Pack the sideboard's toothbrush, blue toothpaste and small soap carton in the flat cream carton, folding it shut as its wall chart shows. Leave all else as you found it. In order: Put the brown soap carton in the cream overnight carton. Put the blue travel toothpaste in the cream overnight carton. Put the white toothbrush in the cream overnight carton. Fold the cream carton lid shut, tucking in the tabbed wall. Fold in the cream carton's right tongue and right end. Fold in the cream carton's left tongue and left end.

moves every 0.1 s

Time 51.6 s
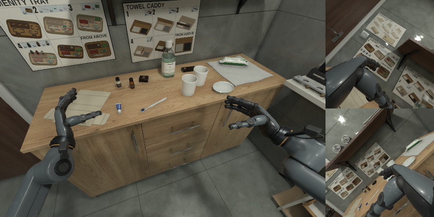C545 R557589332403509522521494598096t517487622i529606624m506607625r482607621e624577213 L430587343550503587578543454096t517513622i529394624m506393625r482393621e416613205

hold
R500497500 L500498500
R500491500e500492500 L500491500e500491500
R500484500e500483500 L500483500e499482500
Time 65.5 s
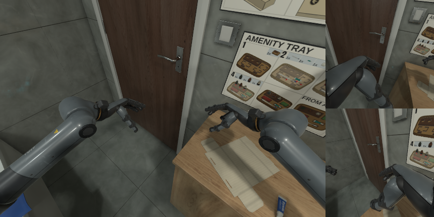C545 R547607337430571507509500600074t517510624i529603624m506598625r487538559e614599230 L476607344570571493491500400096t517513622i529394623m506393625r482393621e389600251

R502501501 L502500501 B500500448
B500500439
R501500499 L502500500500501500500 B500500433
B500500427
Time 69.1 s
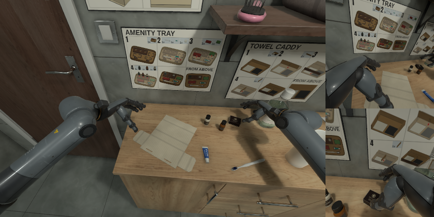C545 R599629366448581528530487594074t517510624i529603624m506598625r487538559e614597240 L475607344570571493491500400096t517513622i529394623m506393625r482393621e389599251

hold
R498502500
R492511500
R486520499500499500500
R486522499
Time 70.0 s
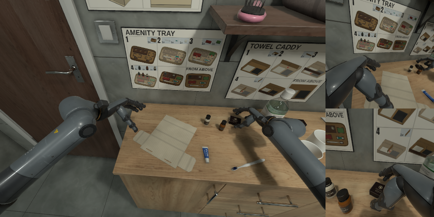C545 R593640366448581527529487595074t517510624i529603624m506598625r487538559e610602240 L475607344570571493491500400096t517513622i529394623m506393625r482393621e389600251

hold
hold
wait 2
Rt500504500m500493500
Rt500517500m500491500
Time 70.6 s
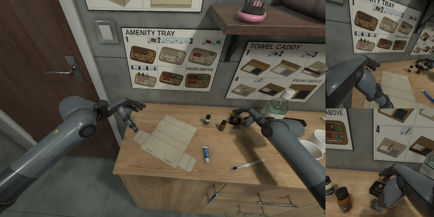C545 R593641366448581528529487595073t517510624i529603624m506597625r487538559e610602240 L475607344570571493491500400096t517513622i529394623m506393625r482393621e389599251

Rm500495501
Rt500513499m500496502
Rm500496502
Rm500496502
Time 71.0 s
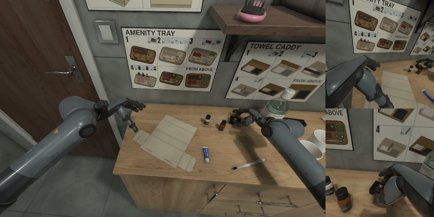C545 R593641366448581528529487595053t517527623i529603624m506589626r487538559e610602240 L475607344570571493491500400096t517513622i529394623m506393625r482393621e389599251

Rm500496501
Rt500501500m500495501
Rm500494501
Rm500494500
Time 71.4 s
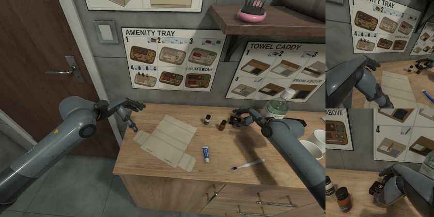C545 R593641366448581528529487595049t517528623i529603624m506584628r487538559e610602240 L475607344570571493491500400096t517513622i529394623m506393625r482393621e389600251

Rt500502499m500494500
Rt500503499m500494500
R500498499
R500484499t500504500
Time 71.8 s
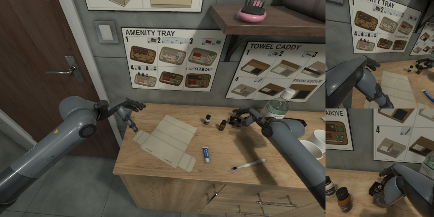C545 R593640366448581527529487595049t517527623i529603624m506582629r487538559e610602240 L475607344570571493491500400096t517513622i529394623m506393625r482393621e389599251

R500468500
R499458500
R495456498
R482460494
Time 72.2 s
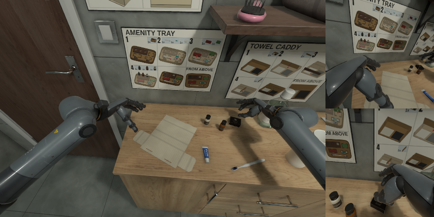C545 R592623366448581528530487595043t517531623i529603624m506577628r487538559e613598239 L475607344570571493491500400096t517513622i529394623m506393625r482393621e389600251

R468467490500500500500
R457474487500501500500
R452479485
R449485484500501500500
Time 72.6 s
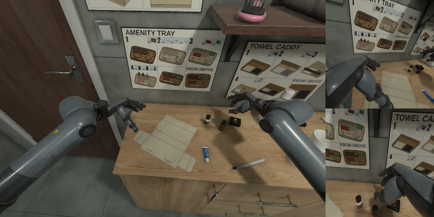C545 R573612360449581529531486594043t517531623i529603624m506577628r487538559e612600238 L476607344570571493491500400096t517513622i529394623m506393625r482393621e389600251

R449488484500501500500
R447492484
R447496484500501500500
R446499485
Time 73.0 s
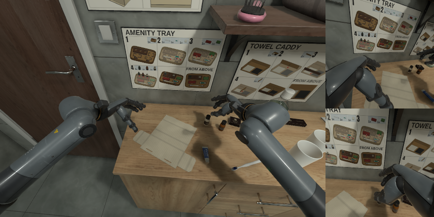C545 R550609353449581530533486593043t517531623i529603624m506577628r487538559e605607239 L475607344570571493491500400096t517513622i529394623m506393625r482393621e389599251

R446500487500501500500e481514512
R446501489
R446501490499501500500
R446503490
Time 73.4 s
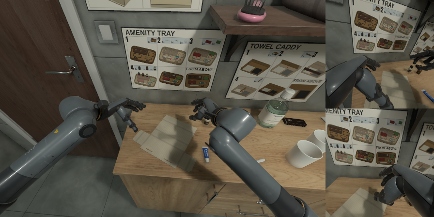C545 R527609348450581530535486593043t517531623i529603624m506577628r487538559e595614246 L475607344570571493491500400096t517513622i529394623m506393625r482393621e389599251

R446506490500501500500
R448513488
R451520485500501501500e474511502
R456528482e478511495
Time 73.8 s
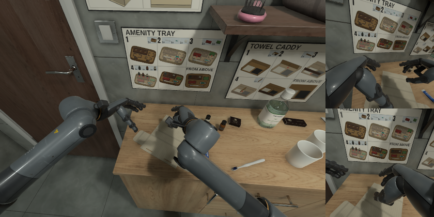C545 R505615342450581531536486592043t517531623i529603624m506577628r487538559e583619250 L476607344570571493491500400096t517513622i529394623m506393625r482393621e389600251

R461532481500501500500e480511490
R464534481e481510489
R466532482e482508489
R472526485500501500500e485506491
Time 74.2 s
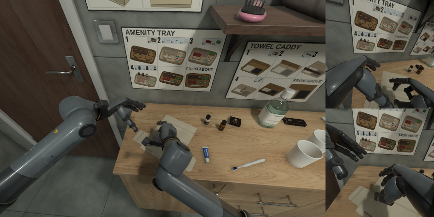C545 R490629334451581532537486592043t517531623i529603624m506577628r487538559e574623245 L476607344570571493491500400096t517513622i529394623m506393625r482393621e389599251

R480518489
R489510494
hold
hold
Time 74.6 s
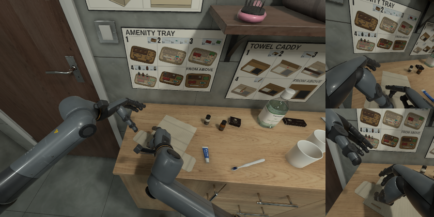C545 R486633332451581532538486592043t517531623i529603624m506577628r487538559e571624244 L475607344570571493491500400096t517513622i529394623m506393625r482393621e389599251

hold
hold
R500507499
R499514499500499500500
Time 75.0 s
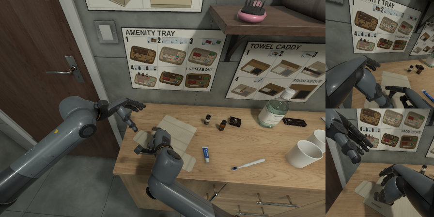C545 R486635332451581532538486592043t517531623i529603624m506577628r487538559e571624244 L475607344570571493491500400096t517513622i529394623m506393625r482393621e389599251

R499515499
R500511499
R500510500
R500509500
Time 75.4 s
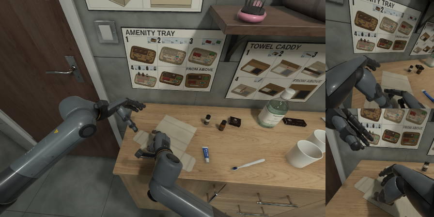C545 R486639332451581532537486592043t517531623i529603624m506577628r487538559e572625242 L475607344570571493491500400096t517513622i529394623m506393625r482393621e389599251

R500505500
hold
hold
Rt500488501m500504499
hold
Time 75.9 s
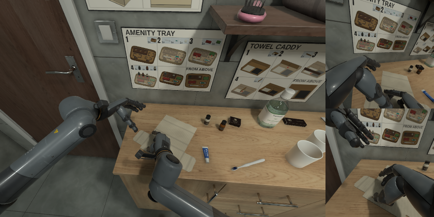C545 R486640332451581532537486592049t517526624i529603624m506579628r487538559e572625242 L475607344570571493491500400096t517513622i529394623m506393625r482393621e389599251

Rt500488500
Rt500492499m500504498
Rm500504498
Rt500497500m500504498
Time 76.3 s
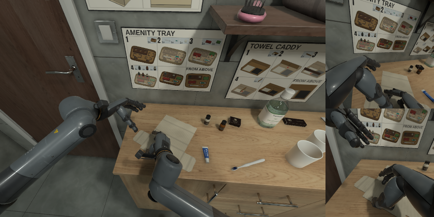C545 R486640332451581532537486592061t517516623i529603624m506584626r487538559e572625242 L475607344570571493491500400096t517513622i529394623m506393625r482393621e389599251

Rm500505499
Rm500506499
Rm500506499
hold
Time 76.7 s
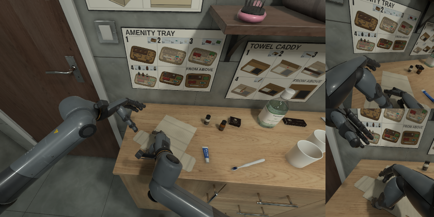C545 R486640332451581532537486592066t517515623i529603624m506591624r487538559e572625242 L475607344570571493491500400096t517513622i529394623m506393625r482393621e389599251

hold
hold
R500486500e501499505
R502471501e500498509
R510463505e503497510
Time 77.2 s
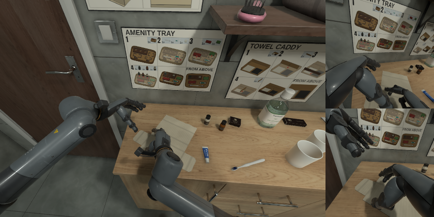C545 R486634332451581532537486592066t517515623i529603624m506592624r487538559e572624243 L475607344570571493491500400096t517513622i529394623m506393625r482393621e389599251

R520462511500499501500e508496511
R530463517e514494512
R536466520e518492512
R539466522
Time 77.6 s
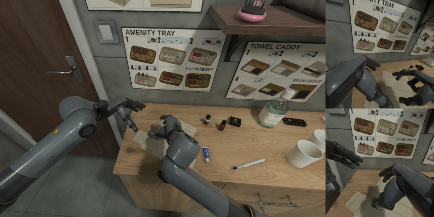C545 R498619338450580532536487592066t517515623i529603624m506592624r487538559e577622248 L475607344570571493491500400096t517513622i529394623m506393625r482393621e389599251

R542468521501499501500
R545472519
R549478516501499501500e528487499
R553485512
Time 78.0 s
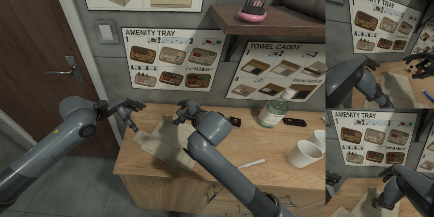C545 R517607347448579531535486593066t517515623i529603624m506592624r487538559e587617250 L476607344570571493491500400096t517513622i529394623m506393625r482393621e389599251

R555493509500499501500
R556497507500499501500
R555498507501499500500
R555500509501499500500e526484481
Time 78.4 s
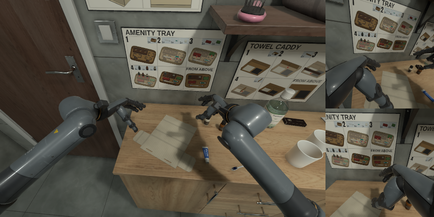C545 R540605350447579531533486593066t517515623i529603624m506592624r487538559e599612242 L475607344570571493491500400096t517513622i529394623m506393625r482393621e389600251

R555501510501499501500e525482484
R556502512501499501500
R555505513
R552512513500499501500
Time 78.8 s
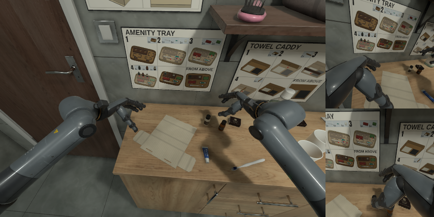C545 R564607356445578531532486594066t517515623i529603624m506592624r487538559e609604236 L475607344570571493491500400096t517513622i529394623m506393625r482393621e389599251

R550519513500499501500
R548526513
R544531512501500500500
R542534511501499501500
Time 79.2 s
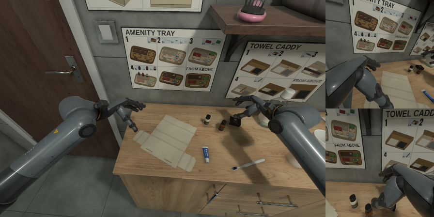C545 R584617361444577530531486594066t517515623i529603624m506592624r487538559e612600235 L475607344570571493491500400096t517513622i529394623m506393625r482393621e389599251

R538532511
R531526509
R522519506
R512510503
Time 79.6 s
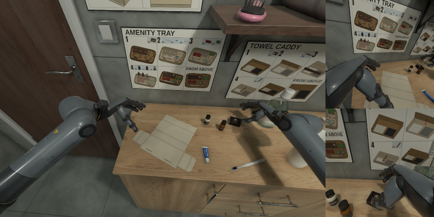C545 R598629365443576530530486594066t517515623i529603624m506592624r487538559e613599237 L475607344570571493491500400096t517513622i529394623m506393625r482393621e389599251

hold
R500500500500500500500
hold
hold
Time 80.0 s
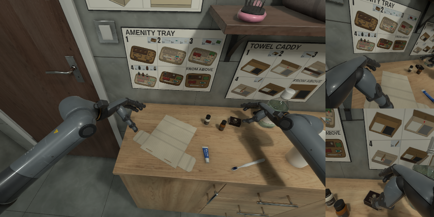C545 R599630365443576530530485594066t517515623i529603624m506592624r487538559e613599238 L475607344570571493491500400096t517513622i529394623m506393625r482393621e389599251

R492511501500498500500
R484521501500496500500
R485523501500496500500
R491519501
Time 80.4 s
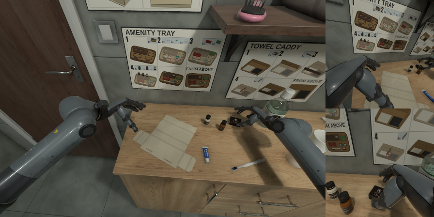C545 R594637366442576527525485596066t517515623i529603624m506592624r487538559e611601239 L475607344570571493491500400096t517513622i529394623m506393625r482393621e389599251

R496516500500499500500
R499514500
R500509500
hold
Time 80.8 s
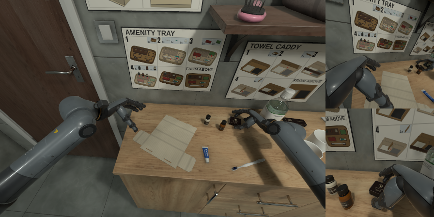C545 R593642366441576527525485596066t517515623i529603624m506592624r487538559e609603240 L475607344570571493491500400096t517513622i529394623m506393625r482393621e389599251

hold
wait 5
Rt500512500m500493500
Rt500514500m500496502
Rm500496502
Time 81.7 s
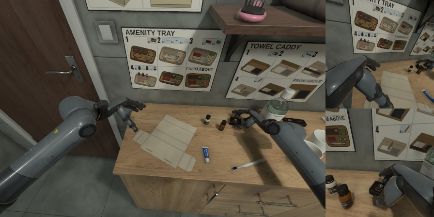C545 R593642366441576527525486596056t517523624i529603624m506587625r487538559e609603240 L475607344570571493491500400096t517513622i529394623m506393625r482393621e389599251

Rm500496502
Rm500496502
Rm500496502
Rm500496501
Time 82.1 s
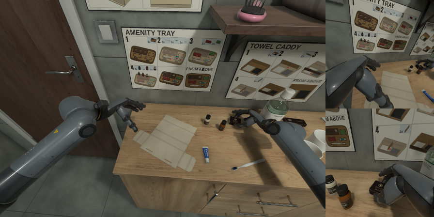C545 R593642366441576527525485596049t517528624i529603624m506585628r487538559e610603240 L475607344570571493491500400096t517513622i529394623m506393625r482393621e389599251

Rt500501499m500496501
Rm500496501
Rm500495501
hold
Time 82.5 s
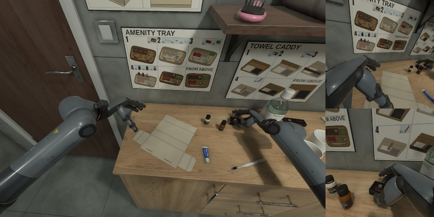C545 R593642366441576527525485596049t517527623i529603624m506583629r487538559e610603240 L475607344570571493491500400096t517513622i529394623m506393625r482393621e389599251

hold
R500500499
R500497499
R500484500
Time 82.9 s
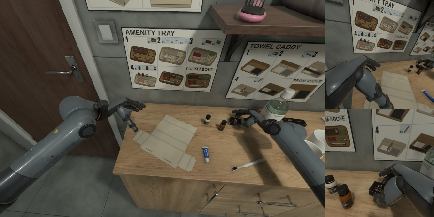C545 R593642365441576527525486596049t517527623i529603624m506582629r487538559e610602240 L475607344570571493491500400096t517513622i529394623m506393625r482393621e389599251

R500468500
R498457500
R495456498
R481460494500500500500
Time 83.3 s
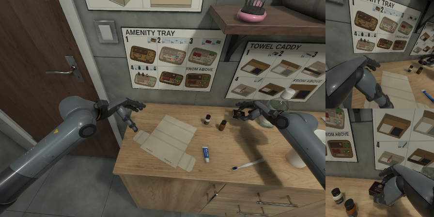C545 R592626365441576527525485596049t517527623i529603624m506582629r487538559e613598239 L475607344570571493491500400096t517513622i529394623m506393625r482393621e389599251

R468466490500501500500
R457473487500502500500
R452479486500502500500
R449484485
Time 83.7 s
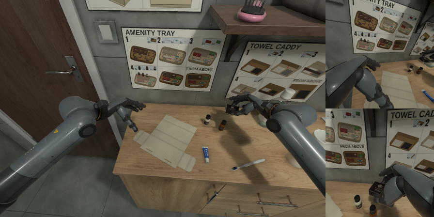C545 R576614360442577528527485595049t517527623i529603624m506582629r487538559e612601236 L475607344570571493491500400096t517513622i529394623m506393625r482393621e389599251

R449488484500501500500
R448492484500502500500
R447496484500502500500
R446498485500502500500
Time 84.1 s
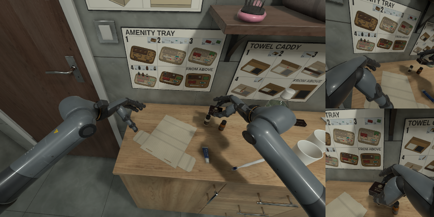C545 R553610353443577530530485594049t517527623i529603624m506582629r487538559e604608236 L475607344570571493491500400096t517513622i529394623m506393625r482393621e389599251

R446500487
R445501489500501500500
R445501491500502501500
R445503492
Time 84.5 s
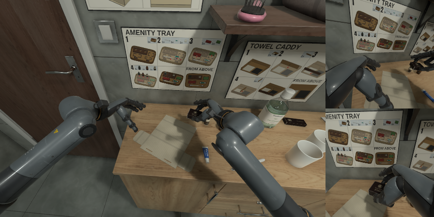C545 R530609348444576532533485593049t517527623i529603624m506582629r487538559e592617241 L475607344570571493491500400096t517513622i529394623m506393625r482393621e389599251

R446506491500501500500e470512513
R449513489500501500500e472511507
R452521486500502500500e472511499
R456529482e474511491
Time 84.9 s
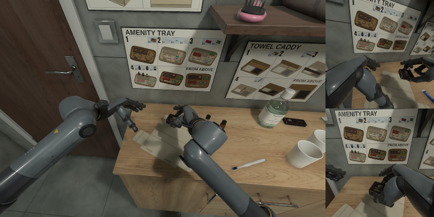C545 R508615343445576533535485592049t517527623i529603624m506582629r487538559e580622243 L475607344570571493491500400096t517513622i529394623m506393625r482393621e389599251

R460532480500501500500e477509486
R463533480500501500500e479508485
R465532481e481506486
R472526485500501501500e484504489
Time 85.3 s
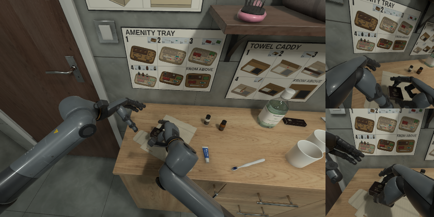C545 R492628335446577534537485592049t517527623i529603624m506582629r487538559e570626237 L475607344570571493491500400096t517513622i529394623m506393625r482393621e389599251

R480519489
R489510493
hold
R500500500
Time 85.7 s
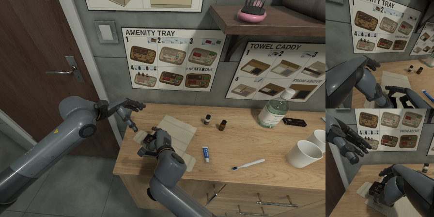C545 R486633332445576535538485591049t517527623i529603624m506582629r487538559e567626235 L475607344570571493491500400096t517513622i529394623m506393625r482393621e389599251

hold
hold
hold
R501507501500501499500
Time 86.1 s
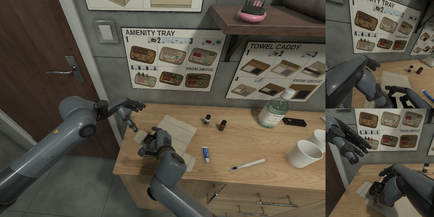C545 R486633332445576535538485591049t517527623i529603624m506582629r487538559e567626235 L475607344570571493491500400096t517513622i529394623m506393625r482393621e389600251

R501514501
R500515500
R500512500
R500510500
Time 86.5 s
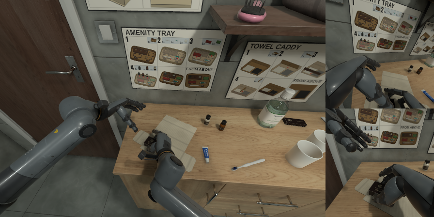C545 R486639333446577535538485591049t517527623i529603624m506582629r487538559e567626234 L475607344570571493491500400096t517513622i529394623m506393625r482393621e389600251

R501509500
R501506500
hold
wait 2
Rt502495500m500508500
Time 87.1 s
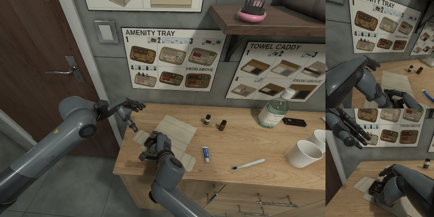C545 R486641333446576535538485591049t517527623i529603624m506581629r487538559e567626233 L475607344570571493491500400096t517513622i529394623m506393625r482393621e389599251

R500501500t503493500m500509500
Rt503491500m500509500
Rt500495500m500504498
Rt498497500m500504498
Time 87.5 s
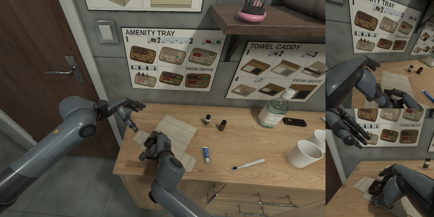C545 R486641332446577535538485591062t520518623i529603624m506591629r487538559e567626233 L475607344570571493491500400096t517513622i529394623m506393625r482393621e389599251

Rt497498500m500504498
R500500500t498498500m500503498
hold
Rt499498500m500500498
Rm500498499
hold
